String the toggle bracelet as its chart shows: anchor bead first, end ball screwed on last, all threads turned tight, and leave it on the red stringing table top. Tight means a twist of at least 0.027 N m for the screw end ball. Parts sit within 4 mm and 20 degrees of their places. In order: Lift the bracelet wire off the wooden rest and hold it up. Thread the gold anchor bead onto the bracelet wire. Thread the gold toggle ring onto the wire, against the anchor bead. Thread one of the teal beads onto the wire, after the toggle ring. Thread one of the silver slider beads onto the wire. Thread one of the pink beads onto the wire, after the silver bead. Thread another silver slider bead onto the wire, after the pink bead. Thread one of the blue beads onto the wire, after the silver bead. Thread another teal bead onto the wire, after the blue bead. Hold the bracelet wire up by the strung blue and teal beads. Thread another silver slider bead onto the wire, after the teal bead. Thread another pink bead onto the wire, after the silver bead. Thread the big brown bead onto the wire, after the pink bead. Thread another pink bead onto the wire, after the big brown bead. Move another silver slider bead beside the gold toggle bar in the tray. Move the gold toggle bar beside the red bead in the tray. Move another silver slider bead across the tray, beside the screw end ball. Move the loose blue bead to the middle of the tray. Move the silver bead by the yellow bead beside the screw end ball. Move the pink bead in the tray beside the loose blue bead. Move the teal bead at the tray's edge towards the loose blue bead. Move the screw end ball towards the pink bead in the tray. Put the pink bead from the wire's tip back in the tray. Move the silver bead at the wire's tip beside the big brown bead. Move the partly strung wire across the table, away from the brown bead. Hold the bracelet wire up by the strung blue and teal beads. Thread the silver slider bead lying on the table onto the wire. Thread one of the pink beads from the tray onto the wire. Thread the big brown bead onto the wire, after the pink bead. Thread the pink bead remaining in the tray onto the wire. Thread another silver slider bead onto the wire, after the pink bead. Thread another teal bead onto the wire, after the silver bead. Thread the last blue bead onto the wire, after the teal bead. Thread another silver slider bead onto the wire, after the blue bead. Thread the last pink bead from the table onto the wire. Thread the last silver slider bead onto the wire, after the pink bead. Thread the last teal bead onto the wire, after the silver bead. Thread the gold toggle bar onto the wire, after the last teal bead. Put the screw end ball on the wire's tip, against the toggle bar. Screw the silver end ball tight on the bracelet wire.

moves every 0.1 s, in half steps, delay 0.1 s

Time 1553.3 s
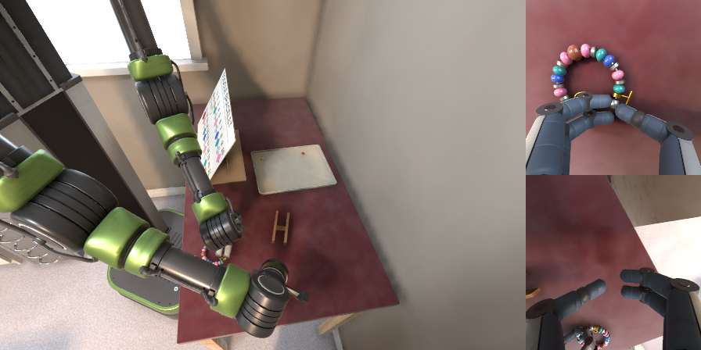C550 R507670291500600501468501405017t500483630i512517631m488516631e425584301 L476683330489599498520504598002t500511630i512489631m488494630e440585380

hold
hold
Lt500497498i500503499
hold
hold
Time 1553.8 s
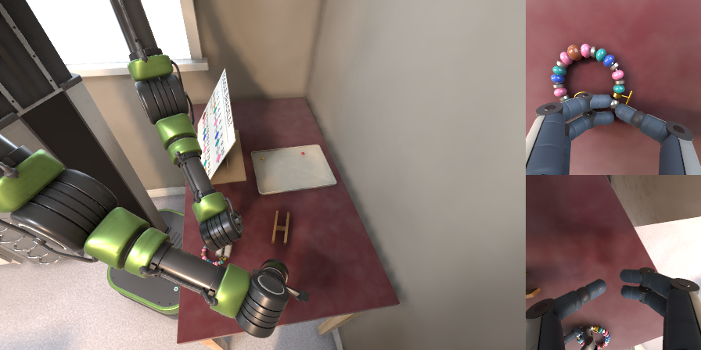C550 R507670291500600501468501405017t500483630i512517631m488516631e425584301 L476683330489599498520504598002t500511629i512489631m488494630e440585380

hold
hold
hold
Li500504498
hold
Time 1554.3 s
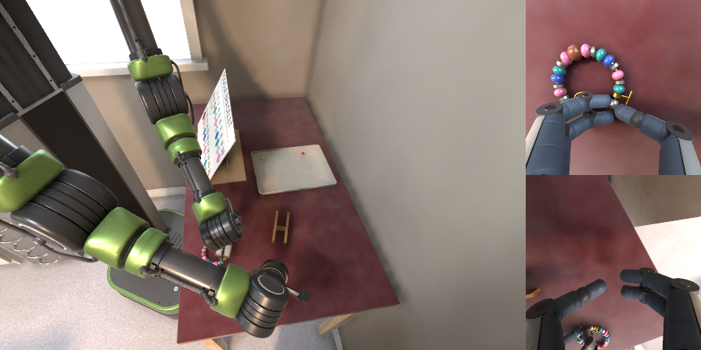C550 R507670291500600501468501405017t500483630i512517631m488516631e425584301 L476683330489599498520504598001t500510629i512489631m488494630e440585380

hold
hold
hold
hold
hold
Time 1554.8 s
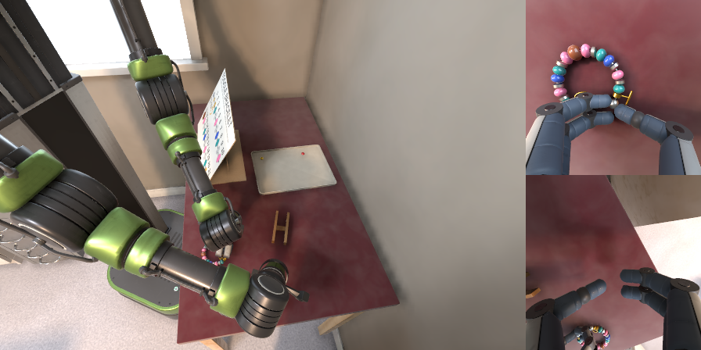C550 R507670291500600501468501405017t500483630i512517631m488516631e425584301 L476683330489599498520504598001t500510629i512489631m488494630e440585380

hold
hold
Li500505498
Lm500501500
hold
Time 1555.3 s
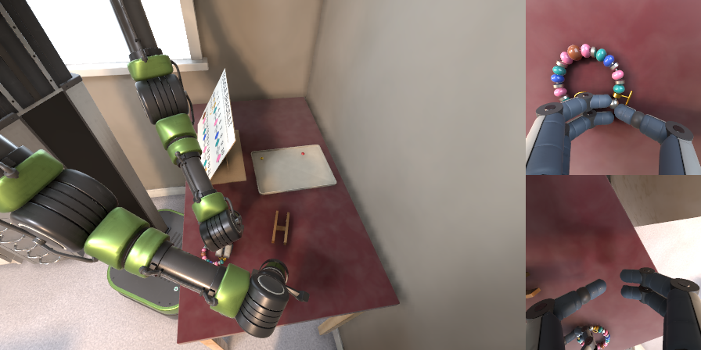C550 R507670291500600501468501405017t500483630i512517631m488516631e425584301 L476683330489599498520504598001t500510629i512489631m488494630e440585380

Li500505497m500501499
hold
hold
L498498504
hold
L497498505
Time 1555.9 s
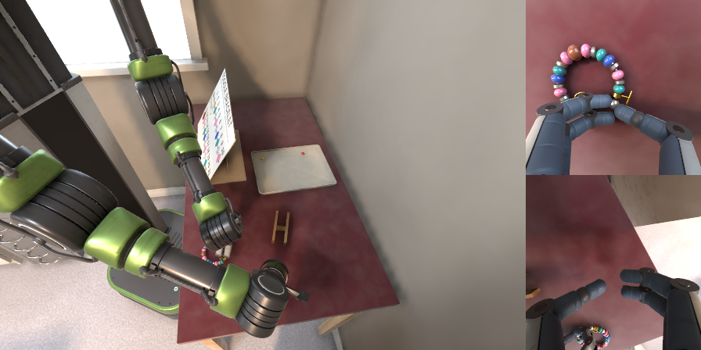C550 R507670291500600501468501405017t500483630i512517631m488516631e425584301 L476683330489599498520504598001t500510629i512489631m488495629e440585380

L495498504
hold
hold
L497498503
hold
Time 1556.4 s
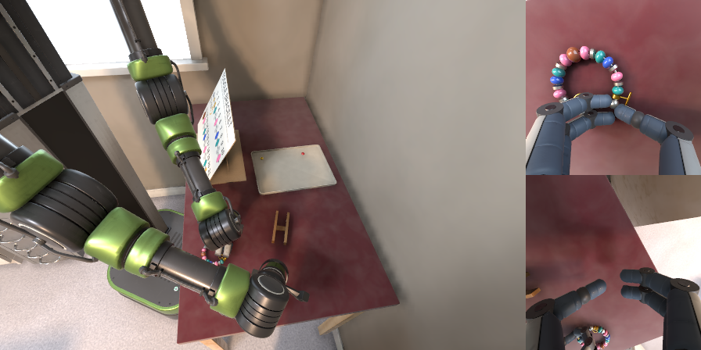C550 R507670291500600501468501405017t500483630i512517631m488516631e425584301 L475682330489599498520504598001t500510629i512489631m488495629e439586380

hold
hold
hold
hold
hold
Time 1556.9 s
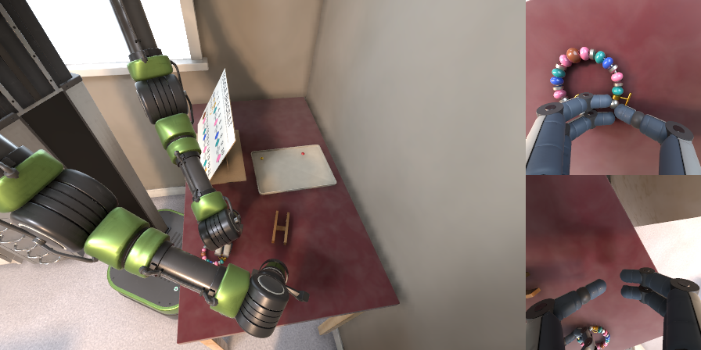C550 R507670291500600501468501405017t500483630i512517631m488516631e425584301 L475682330489599498520504598001t500510629i512489631m488495629e439586381

L498496501
hold
hold
L497498503
hold
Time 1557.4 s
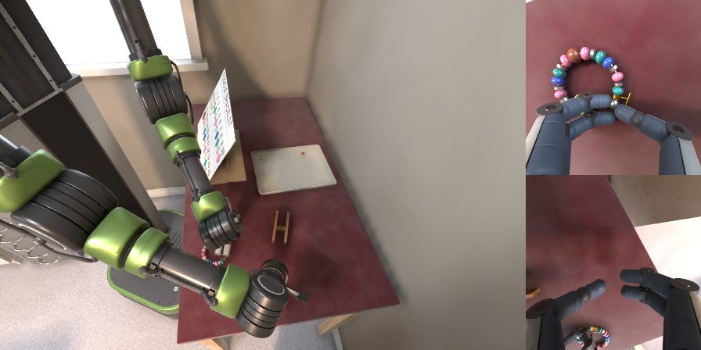C550 R507670291500600501468501405017t500483630i512517631m488516631e425584301 L475682330489599498520504598001t500510629i512489631m488495629e439586381

L495498504
hold
hold
L497498503
hold
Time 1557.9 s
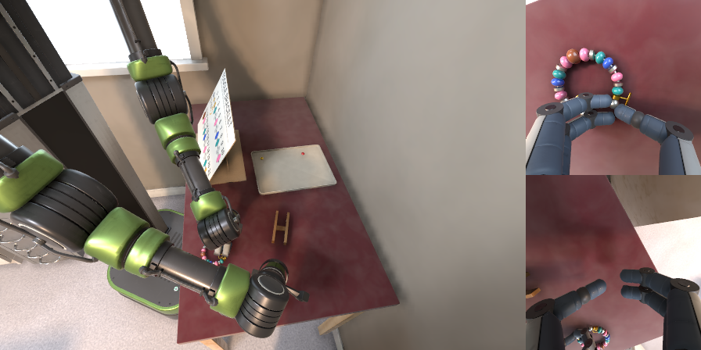C550 R507670291500600501468501405017t500483630i512517631m488516631e425584301 L475682331489599498520504598001t500510629i512489631m488495629e439587381

hold
hold
hold
hold
hold
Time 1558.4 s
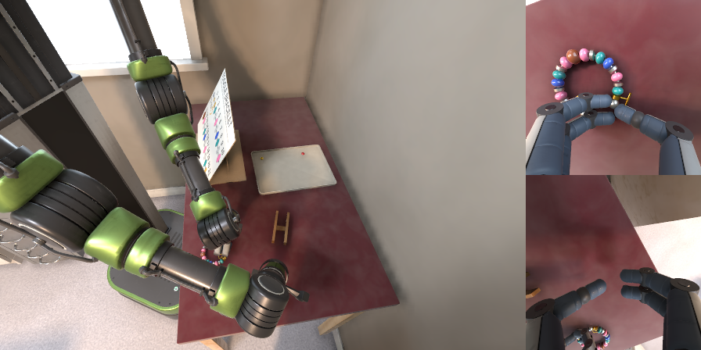C550 R507670291500600501468501405017t500483630i512517631m488516631e425584301 L475682331489599498520504598001t500510629i512489631m488495629e438587381

hold
hold
hold
hold
L500500503
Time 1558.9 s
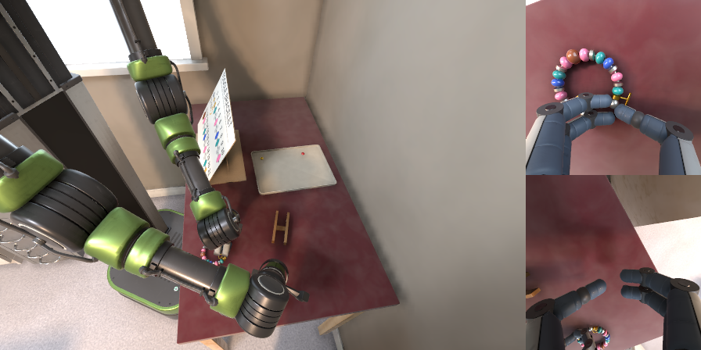C550 R507670291500600501468501405017t500483630i512517631m488516631e425584301 L475682331489599498520504598001t500510629i512489631m488495629e438587381

L498500504
hold
L497500503
hold
L497500503
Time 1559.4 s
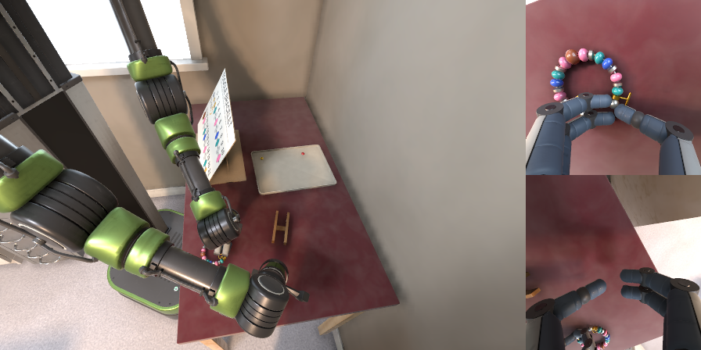C550 R507670291500600501468501405017t500483630i512517631m488516631e425584301 L475682331489599498520504598001t500510629i512489631m488495629e438587381

hold
hold
L497498503
hold
hold
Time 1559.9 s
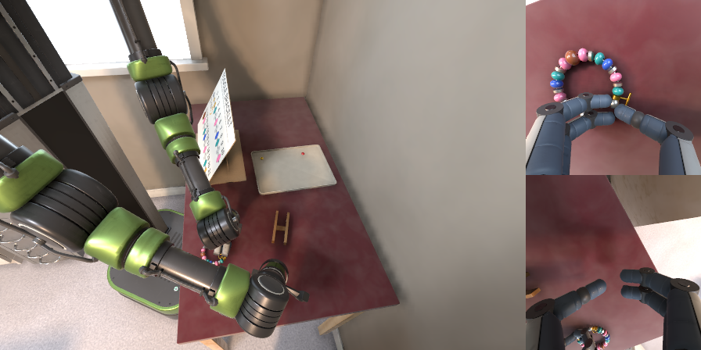C550 R507670291500600501468501405017t500483630i512517631m488516631e425584301 L474682331489599498520504598001t500510629i512489631m488495629e438587381

hold
hold
hold
hold
hold
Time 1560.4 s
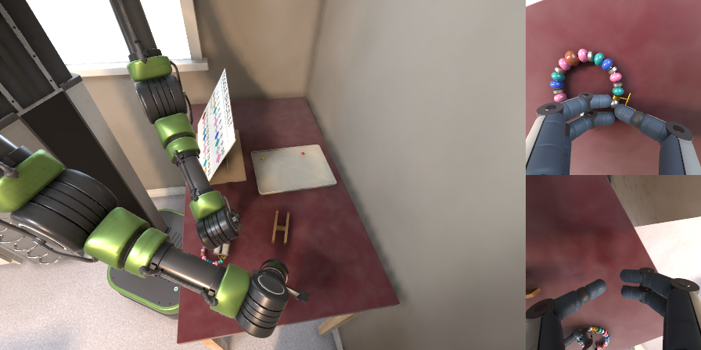C550 R507670291500600501468501405017t500483630i512517631m488516631e425584301 L474682331489599498520504598001t500510629i512489631m488495629e438587382

hold
hold
hold
hold
hold
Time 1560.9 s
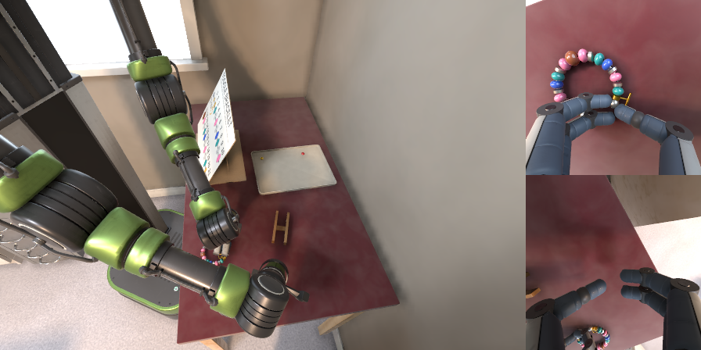C550 R507670291500600501468501405017t500483630i512517631m488516631e425584301 L474682331489599498520504598001t500510629i512489631m488495629e438587382

hold
hold
hold
hold
Li500506496
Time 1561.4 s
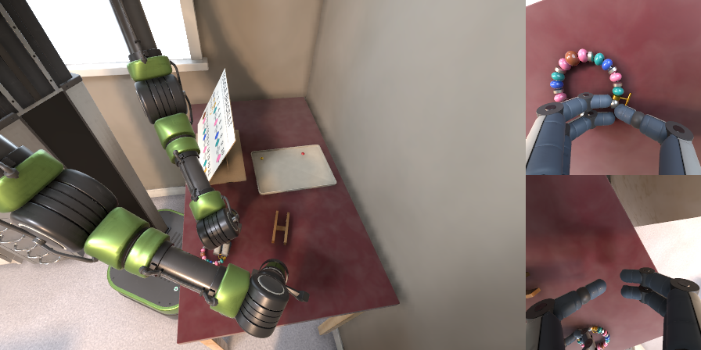C550 R507670291500600501468501405017t500483630i512517631m488516631e425584301 L474682331489599498520504598001t500510629i512489631m488495629e438587382

hold
hold
Lt500499500i500505497m500499501
Li500504497
hold
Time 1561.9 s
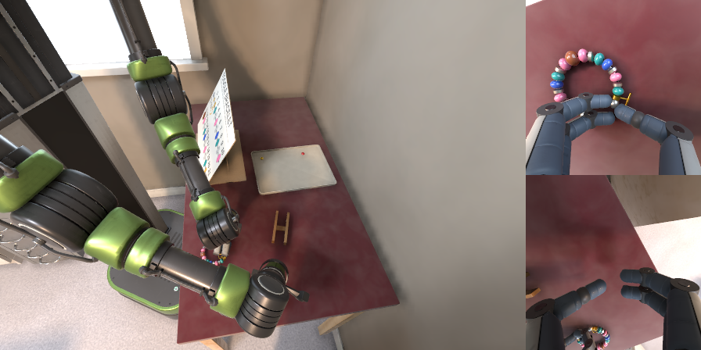C550 R507670291500600501468501405017t500483630i512517631m488516631e425584301 L474682331489599498520504598001t500510629i512490631m488495629e438587382

Lt500499500
Li500504498
hold
hold
hold
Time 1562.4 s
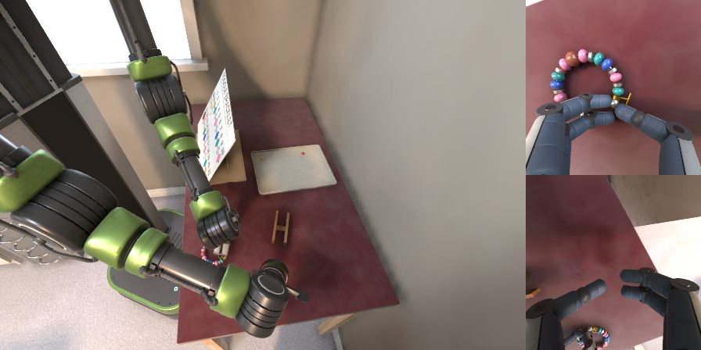C550 R507670291500600501468501405017t500483630i512517631m488516631e425584301 L474682331489599498520504598001t500511630i512489631m488495630e438587382

hold
hold
hold
hold
hold
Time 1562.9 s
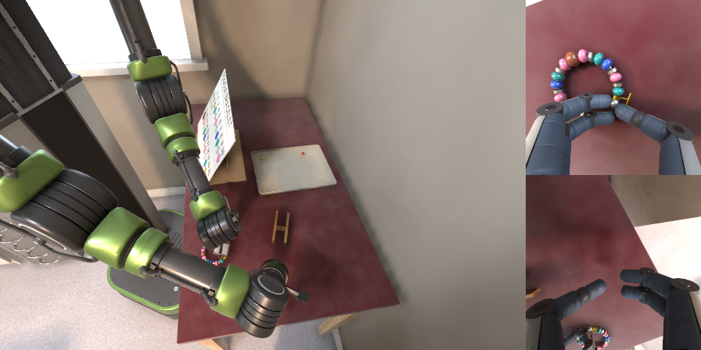C550 R507670291500600501468501405017t500483630i512517631m488516631e425584301 L474682331489599498520504598002t500511630i512489631m488495630e438587382

hold
hold
hold
hold
hold
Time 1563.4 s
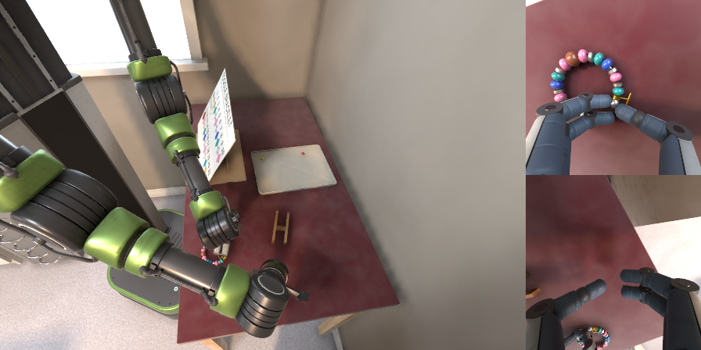C550 R507670291500600501468501405017t500483630i512517631m488516631e425584301 L474682331489599498520504598002t500511630i512489631m488495630e438587382

hold
hold
hold
hold
hold
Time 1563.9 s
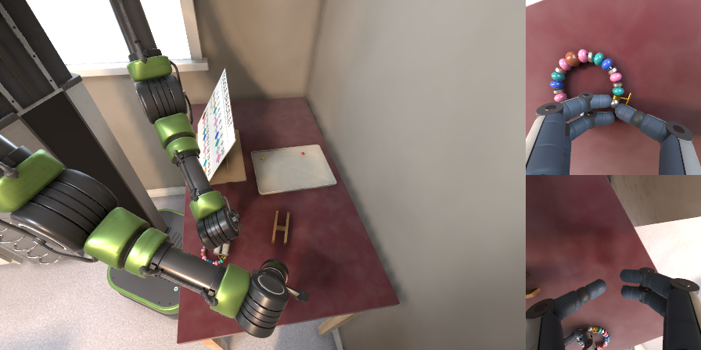C550 R507670291500600501468501405017t500483630i512517631m488516631e425584301 L474682331489599498520504598002t500511630i512489631m488495630e438587382

hold
hold
hold
hold
hold
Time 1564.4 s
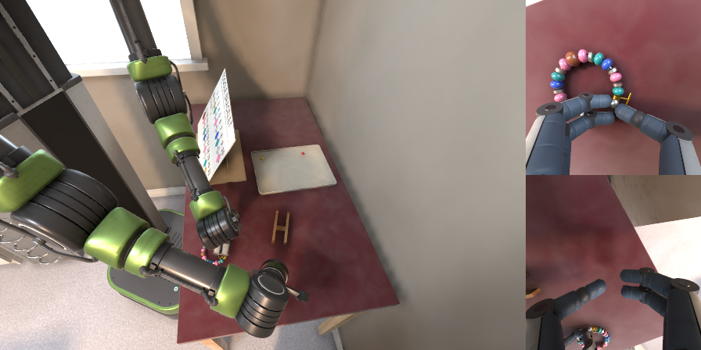C550 R507670291500600501468501405017t500483630i512517631m488516631e425584301 L474682331489599498520504598002t500511630i512489631m488495630e438587382

hold
hold
hold
hold
hold
